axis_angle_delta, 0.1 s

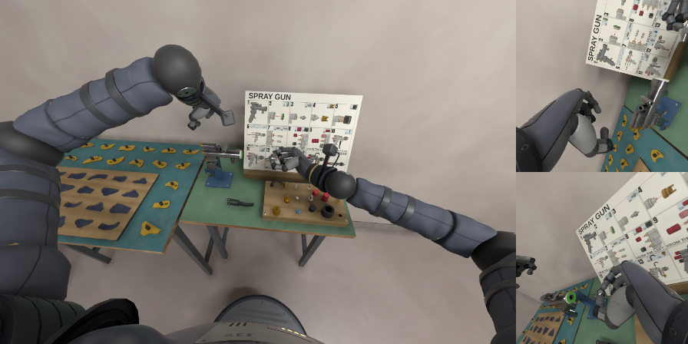R 537 20 1008, 5 97 -24, 100 -6 -5, 6, tips 18 32 107, 18 60 108, 6 44 63, -10 42 56, -22 42 51. L 549 226 1122, 17 50 -85, -94 33 0, 18, tips 17 -24 106, 17 -70 107, 6 -43 75, -10 -40 66, -22 -39 60. Base. Camera 129 10 1394, 67 8 -74, 12 -99 0

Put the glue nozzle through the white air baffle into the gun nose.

right position: 0.0 3.7 0.7; rotation: 0.92 -0.19 0.33 9.8; gripper: 0.0; thumb: 0.0 0.5 -0.3; index: 0.1 -0.7 -0.4; middle: 0.0 0.0 0.0; ring: 0.0 0.0 0.0; little: 0.1 -0.1 0.0
left position: 0.0 0.0 0.0; gripper: 1.7; thumb: 0.0 0.0 0.0; index: 0.0 0.0 0.0; middle: 0.0 0.0 0.0; ring: 0.0 0.0 0.0; little: 0.0 0.0 0.0
base: 0.0 0.0 0.0
